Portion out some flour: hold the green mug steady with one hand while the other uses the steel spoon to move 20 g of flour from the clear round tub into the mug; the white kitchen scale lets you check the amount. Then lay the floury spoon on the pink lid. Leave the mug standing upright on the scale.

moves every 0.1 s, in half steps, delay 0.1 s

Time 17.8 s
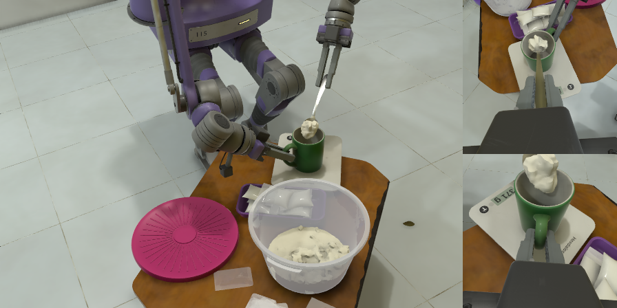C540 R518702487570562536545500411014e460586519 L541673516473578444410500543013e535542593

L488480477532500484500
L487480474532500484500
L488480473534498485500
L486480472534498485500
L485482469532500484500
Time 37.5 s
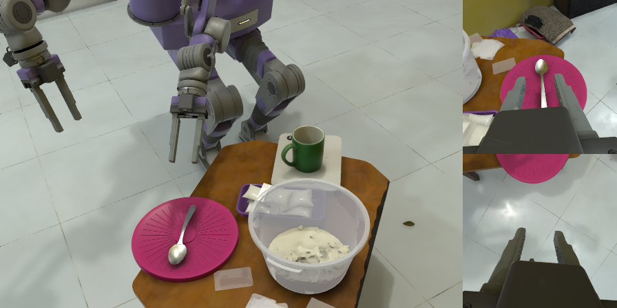C540 R397656467522596484442500419040e428540550 L457678457486555418401500516040e496570564

hold
hold
hold
hold
hold
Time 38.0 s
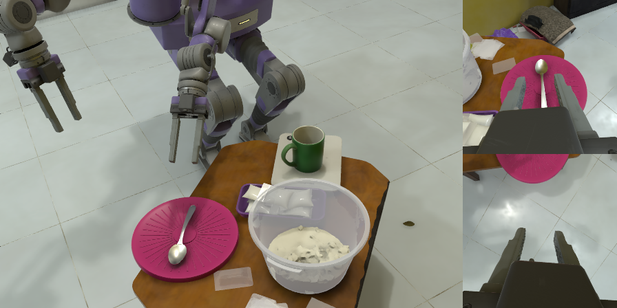C540 R397656468522596484442500419040e428540550 L457678457486555418401500516040e496570564

done
